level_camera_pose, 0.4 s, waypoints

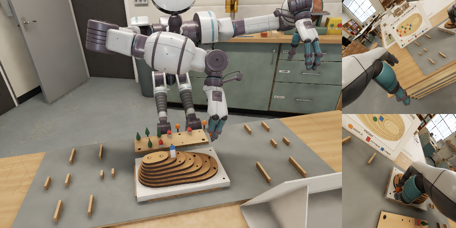R 123 505 696, -17 99 1, -3 1 -100, 5, tips 21 40 153, 24 75 155, 9 55 79. L 543 352 990, 0 100 0, -15 0 99, 119, tips 21 14 152, 30 -130 154, 6 -130 154. Base. Camera 1393, -3 51 86, 100 6 0
R531626424483599501497501400005t500500500i500500500m500500500 L636588497500600500485500599119t500500500i500500500m500500500 B500500500

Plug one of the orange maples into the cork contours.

R506613401483598504482501402000t501508498i501492498
